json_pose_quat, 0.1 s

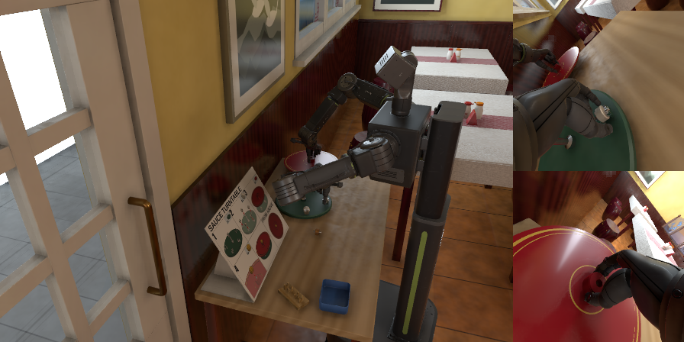R 507 -312 56, 0 0 -100, 3 -100 0, 31, tips 14 17 105, 20 60 105, 5 61 105, -9 36 47, -18 35 43. L 314 -13 39, -1 0 -100, -23 97 1, 24, tips 12 -14 105, 13 -65 105, 5 -37 62, -8 -33 55, -18 -33 50. Base. Camera -182 1426 994, 44 -76 -47, -87 -49 -3
{"right": {"position": [0.507, -0.312, 0.056], "rotation": [0.001, -1.000, -0.017, 0.001], "gripper": 0.031, "thumb": [0.014, 0.017, 0.105], "index": [0.020, 0.060, 0.105], "middle": [0.005, 0.061, 0.105], "ring": [-0.009, 0.036, 0.047], "little": [-0.018, 0.035, 0.043]}, "left": {"position": [0.314, -0.013, 0.039], "rotation": [0.005, 0.118, -0.993, -0.002], "gripper": 0.024, "thumb": [0.012, -0.014, 0.105], "index": [0.013, -0.065, 0.105], "middle": [0.005, -0.037, 0.062], "ring": [-0.008, -0.033, 0.055], "little": [-0.018, -0.033, 0.050]}, "base": [0.000, 0.000, 0.000]}

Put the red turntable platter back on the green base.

{"right": {"position": [0.507, -0.312, 0.057], "gripper": 0.016, "thumb": [0.015, 0.040, 0.098], "index": [0.018, 0.048, 0.102], "middle": [0.004, 0.049, 0.101]}, "left": {"position": [0.314, -0.013, 0.046], "ring": [-0.008, -0.034, 0.056], "little": [-0.018, -0.033, 0.049]}}
